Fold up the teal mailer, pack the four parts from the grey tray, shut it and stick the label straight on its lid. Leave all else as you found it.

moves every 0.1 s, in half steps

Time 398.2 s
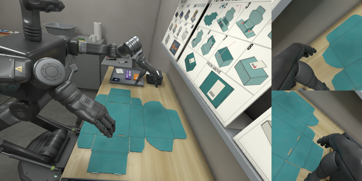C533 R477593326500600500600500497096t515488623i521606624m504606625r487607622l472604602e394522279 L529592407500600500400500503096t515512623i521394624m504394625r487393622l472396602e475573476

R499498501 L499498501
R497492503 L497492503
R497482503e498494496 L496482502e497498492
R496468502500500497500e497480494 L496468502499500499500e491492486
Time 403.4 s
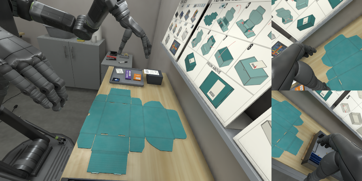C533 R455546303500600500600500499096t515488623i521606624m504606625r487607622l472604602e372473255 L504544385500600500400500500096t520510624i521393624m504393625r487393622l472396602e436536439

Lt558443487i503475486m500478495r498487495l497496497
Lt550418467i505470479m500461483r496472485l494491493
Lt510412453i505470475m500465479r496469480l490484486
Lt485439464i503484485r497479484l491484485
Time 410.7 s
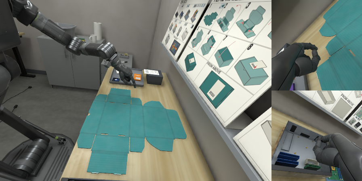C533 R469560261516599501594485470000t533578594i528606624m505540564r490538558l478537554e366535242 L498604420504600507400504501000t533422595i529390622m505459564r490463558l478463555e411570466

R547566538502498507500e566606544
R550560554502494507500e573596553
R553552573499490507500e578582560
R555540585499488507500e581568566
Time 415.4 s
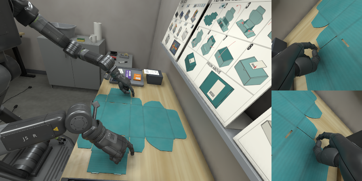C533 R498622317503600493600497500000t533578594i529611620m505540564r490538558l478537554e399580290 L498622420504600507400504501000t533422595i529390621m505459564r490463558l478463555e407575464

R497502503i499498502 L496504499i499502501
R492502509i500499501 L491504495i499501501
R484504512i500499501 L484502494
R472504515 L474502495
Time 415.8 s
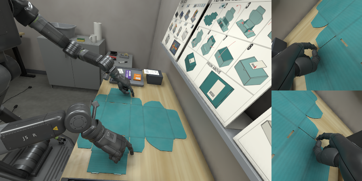C533 R496622318504600493600496500000t533578594i528612620m505540564r490538558l478537554e398581290 L497622420504600507400504501000t533422595i528388621m505459564r490463558l478463555e407576464

R461504516i500497501 L460502502i501504502
R446502518i501496502 L447504511
R432502521i501495502 L434504518i501505502
R423504525i501494502 L423504525i501504502
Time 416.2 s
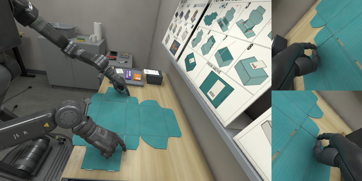C533 R488622321504600493600496499000t533578594i529614620m505540564r490538558l478537554e392584288 L488622421505600507400505501000t533422595i529387620m505459564r490463558l478463555e400578469

R422504526i501494502 L422504526
R427504523i501493502 L426504524i500505502
R439504520 L439504520i500506502
R455506513i501493503 L455504513
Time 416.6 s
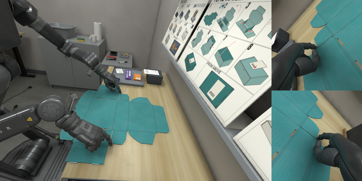C533 R474622326505600493600495499000t533578594i529611621m505540564r490538558l478537554e382587286 L475622426505600507400505501000t533422595i529387620m505459564r490463558l478463555e390579477

R472506507 L473506508i500506502
R486506503499498504500i501493503 Li500507502
L494504500i499508502
Li499510503
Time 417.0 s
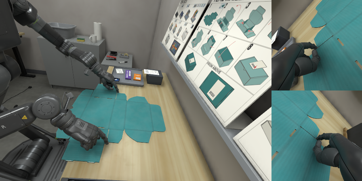C533 R471622327505600493600495500000t533578594i529612621m505540564r490538558l478537554e380588286 L472622427505600507400505501000t533422595i530387620m505459564r490463558l478463555e388579479

Li499510503
Li499509503
R497502500 L497500500i499509503
R501478499 L500474503i499510503
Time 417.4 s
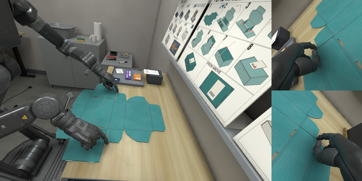C533 R471622327505600493600495500000t533578594i529612621m505540564r490538558l478537554e380588286 L472622427505600507400505501000t533422595i529390621m505459564r490463558l478463555e388579479

R507456498499498504500 L502446504500502503500
R513456504499488504500i500496501 L483450498503514500500i500502501
R515476511500476506500i499503499 L454476491508528497500i500495499
R515492516502468507500i499505498 L437498486513538495500i500493498
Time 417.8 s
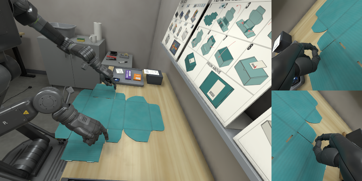C533 R473616327502600493600499507000t533578594i529605623m505540564r490538558l478537554e385586285 L468615426505599509401505509000t533422595i528396623m505459564r490463558l478463555e388576483

R516494518503466506500 L436500484511540494500i500494498
R518494519503468506500 L438500481511540494500
R519494518503468506500 L438500481510540495500
R521494519502468507500 L441498481511538494500e480474533
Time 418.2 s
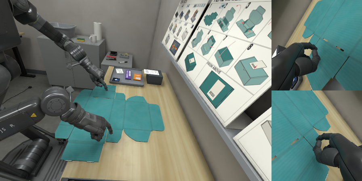C533 R476615331499600495595503530000t533578594i529609622m505540564r490538558l478537554e391582283 L456615423513598514407507537000t533422595i528390621m505459564r490463558l478463555e381572490

R521494519502468507500 L443498483511538494500e481474529
R521496522503468506500 L445498480511538494500e484476526
R524494522503468506500 L444498478510540495500e484480521
R524496522503468506500 L445498477510540495500e488480519
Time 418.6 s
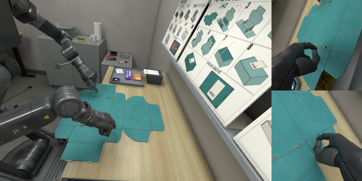C533 R481615335496600495586506550000t533578594i529610621m505540564r490538558l478537554e398578284 L445614419522596517420507560000t533422595i528390621m505459564r490463558l478463555e378568495

R525496523502468507500 L447496478511538494500
R524496524502468507500 L448496477511538494500
R525496526503468506500 L448496474511538494500
R525496526503468506500 L448496474510538495500
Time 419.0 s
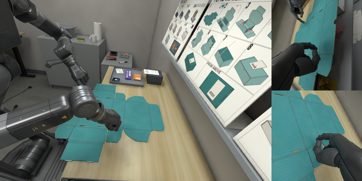C533 R486614340492600495573509568000t533578594i529610621m505540564r490538558l478537554e406574289 L435614415530594518439505579000t533422595i528390621m505459564r490463558l478463555e376565498

R527496524503468506500 L448494471511540494500
R527496527502468507500 L448494471513540495500
R527498524500468506500 L453498471511538494500
R523500519500472506500 L474516481508532491500
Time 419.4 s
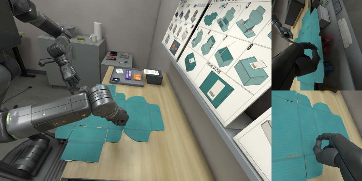C533 R491614345488599494556511582000t533578594i529610621m505540564r490538558l478537554e415569296 L426613409539591516463500593000t533422595i528390621m505459564r490463558l478463555e376564499

R520502510500476503500 L495534493505528486500
R516504506499480504500 L507546501505526483500
R516504506499480504500 L509548502503526481500
R516506506499480504500 L509546502503524481500
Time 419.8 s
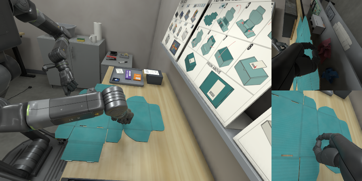C533 R495615347486599492542513590000t533578594i529610621m505540564r490538558l478537554e422564303 L427621408551585511481499598000t533422595i528390621m505459564r490463558l478463555e374563499

R517506505499482504500 L510544501502524483500
R510510504499488501500 L520526499502518486500
R504514501 L531510499501512487500
R499520499 L538498497500508489500
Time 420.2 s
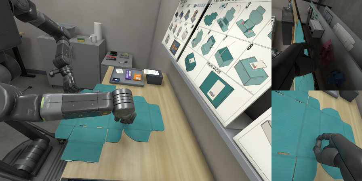C533 R497617348485598490533515593000t533578594i529610621m505540564r490538558l478537554e426560309 L431627408561579505493499600000t533422595i528390621m505459564r490463558l478463555e375564499

R500518497 L537498498501508490500
R499512499 L523498499
L508498500
R496508499
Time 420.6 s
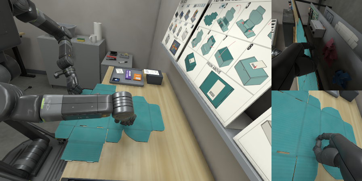C533 R497619348486599491534513593000t533578594i529610621m505540564r490538558l478537554e426560310 L436627408564577503497499600000t533422595i529390621m505459564r490463558l478463555e377563499

hold
hold
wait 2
R497512497
R499514499 Li500500501
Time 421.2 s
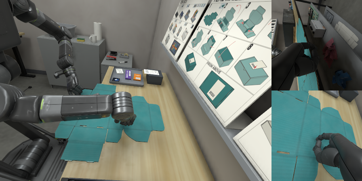C533 R497619348486599492534513593000t533578594i529610621m505540564r490538558l478537554e425560310 L436627408564577503497499600000t533422595i529390621m505459564r490463558l478463555e377563499

R497516500i499500500
R497518500
Li499501500
Li499502500
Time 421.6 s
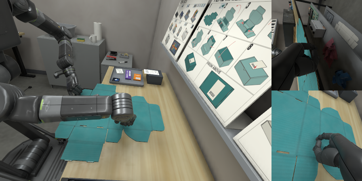C533 R497619348487599493533511594000t533578594i530610621m505540564r490538558l478537554e426560310 L436627408564577503497499600000t533422595i529390622m505459564r490463558l478463555e377563499

Li499501500
R496516499i498501500 Li499500500
Li499499500
hold
R497518500 L506486500500500503500
Ri498500500 L511464500498500509500i499500500
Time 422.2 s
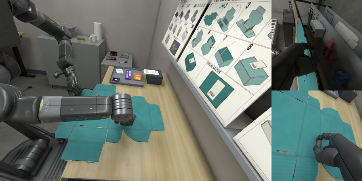C533 R497619348487599493533511594000t533578594i529610621m505540564r490538558l478537554e425560310 L436626408564577503497499600000t533422595i529390622m505459564r490463558l478463555e378563499

L517446499498500514500
L518440498499500516500i499499499
R496520499 L518438498498500517500
L523440499498500517500i498500499
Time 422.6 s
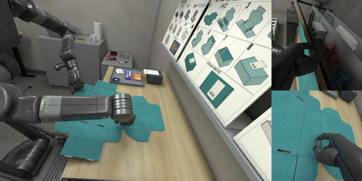C533 R498619348487599493534511594000t533578594i528611621m505540564r490538558l478537554e425560310 L438615408556583501498500600000t533422595i529390621m505459564r490463558l478463555e385555501

Ri499499501 L525440499499498518500
L525440499501498520500i498500500
Ri499498501 L534432499499498518500
Ri499498501 L548418498499498518500e547448497
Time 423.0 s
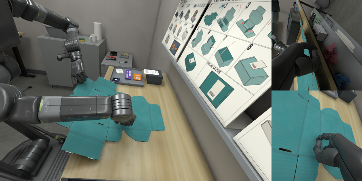C533 R498619348487599494534510594000t533578594i528611621m505540564r490538558l478537554e425560310 L442604408546589501498500600000t533422595i529390621m505459564r490463558l478463555e392547502

L564408499499498516500i498501501
Ri499497501 L575406498501498514500
L583416498499498513500
L589426498500498511500i498500500
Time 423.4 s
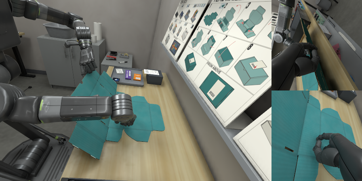C533 R498619348487599494534510594000t533578594i529611621m505540564r490538558l478537554e425560310 L454587408538593501498500600000t533422595i528391622m505459564r490463558l478463555e401538499

Ri499497502 L591436499500500511500
L588450499500500511500i499499500
L572464498
Ri498497501 L545480498499498504500i500499500
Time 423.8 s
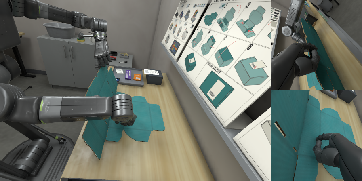C533 R498619348487599494534510594000t533578594i529611622m505540564r490538558l478537554e425560310 L471577408531595501498500600000t533422595i528390622m505459564r490463558l478463555e411534492

Ri498496501 L506496500499498499500
L465512500500500494500
Ri498498501 L432530500501500490500i500499499
Ri498497501 L415546501501500490500i500498499e451510539
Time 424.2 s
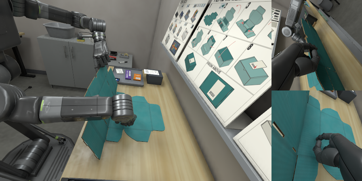C533 R498620348487599494534510594000t533578594i529610621m505540564r490538558l478537554e425560310 L466578408534594501498500600000t533422595i528390622m505459564r490463558l478463555e408535495

L412558501500500492500i500499499e448514536
Ri498497501 L415570501500500492500e449524529
L422582499500500489500e450530525
R494520497i498496501 L429588500499500486500e450538519
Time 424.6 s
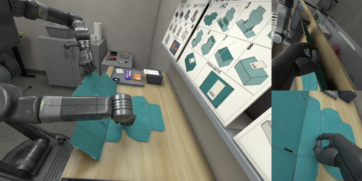C533 R498620348487599494534510594000t533578594i529610621m505540564r490538558l478537554e425560310 L450592408541591501497500600000t533422595i529389621m505459564r490463558l478463555e398540501

L434582501499498486500e450542513
L432568503501494487500i500501501e445546512
L446542502501492487500e455534508
Ri498495502 L472518501e475518504
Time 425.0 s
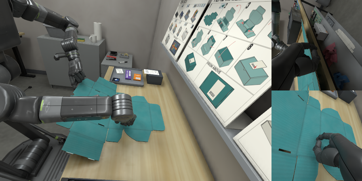C533 R498620349487599494534510594000t533578594i528610621m505540564r490538558l478537554e425560310 L437605409549587502494500600000t533422595i529390621m505459564r490463558l478463555e388548503

hold
R496522496
hold
Ri499495503
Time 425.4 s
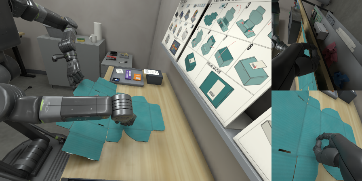C533 R498620349487599494534510594000t533578594i529610621m505540564r490538558l478537554e425560310 L436606409550587503494500600000t533422595i529390622m505459564r490463558l478463555e387548503

Ri498494503
Ri498495502
Ri499496502 L504500498
L506500497
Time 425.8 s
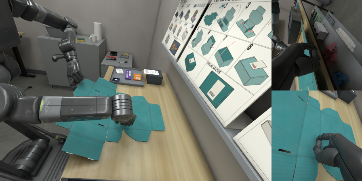C533 R498620349487599494534510594000t533578594i529610622m505540564r490538558l478537554e425560310 L436606409550587503494500600000t533422595i529390622m505459564r490463558l478463555e388548503

Ri499496501
Ri498494502
Ri498494501
Ri498496501
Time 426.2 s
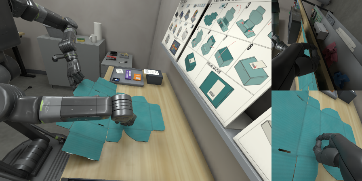C533 R498620348487599494534510594000t533578594i529610622m505540564r490538558l478537554e425560310 L437606408550587503494500600000t533422595i529390622m505459564r490463558l478463555e388548503

R493520496i498496501 L500498503
R484502494492506503500 L491486519500498506500
R474482493492512500500 L479470538499496510500
R467460492493514499500 L471458549499494513500
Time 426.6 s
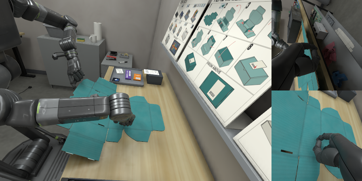C533 R496619348487599494536511593000t533578594i527610621m505540564r490538558l478537554e423563306 L436604411548588503493500600000t533422595i529390622m505459564r490463558l478463555e385544506

R462448495498516496500i501499500 L468454552499492513500
R442458512503522494500i502503499 L478458553498488511500
R421478533505528491500 L494466554495482509500
R409488549507532490500 L506470552493478507500
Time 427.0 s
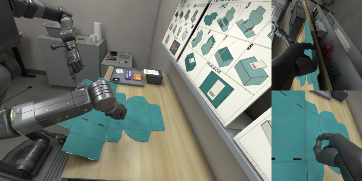C533 R486611351490599495550509586000t533578594i529609622m505540564r490538558l478537554e413571295 L431596423540592505484502599000t533422595i529390622m505459564r490463558l478463555e376533512

R406492552507534490500 L511470553492478509500
R406490555508534488500 L508470553492478509500
R406492558508534488500 L508470553492478509500
R408492559508532488500 L508470551492478509500
